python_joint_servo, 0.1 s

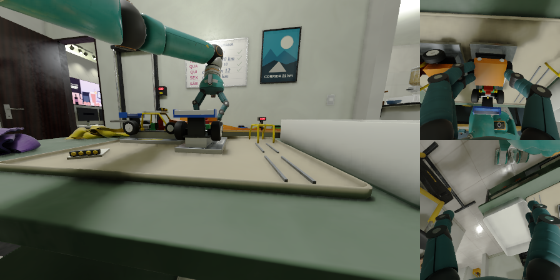R joints 37 141 39 103 -27 108 141, 291 -231 1178, 0 0 -100, 0 100 0, 126, tips 0 -75 146, 12 74 147, -12 74 147. L joints 127 68 -92 57 -63 106 -48, 581 335 942, -26 -11 -96, 41 -91 -1, 50, tips 0 33 145, 12 -33 147, -12 -33 146. Torso joints 354. Base. Head 34 9. Camera 168 52 934, 82 56 -15, 56 -83 0
right.servo_j([0.642, 2.469, 0.687, 1.798, -0.472, 1.887, 2.455])
right.gripper.move(0.126)
right.move_thumb(0.000, -0.075, 0.146)
right.move_index(0.012, 0.074, 0.147)
right.move_middle(-0.012, 0.074, 0.147)
left.servo_j([2.214, 1.182, -1.607, 0.987, -1.094, 1.852, -0.838])
left.gripper.move(0.050)
left.move_thumb(0.000, 0.033, 0.145)
left.move_index(0.012, -0.033, 0.147)
left.move_middle(-0.012, -0.033, 0.146)
torso.move(0.354)
base.move(0.000, 0.000, 0.000)
head.move(0.599, 0.152)

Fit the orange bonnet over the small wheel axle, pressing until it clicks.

left.servo_j([2.205, 1.187, -1.604, 0.994, -1.091, 1.844, -0.839])
left.gripper.move(0.035)
left.move_thumb(0.000, 0.003, 0.134)
left.move_index(0.012, -0.007, 0.140)
left.move_middle(-0.012, -0.008, 0.139)
head.move(0.596, 0.152)
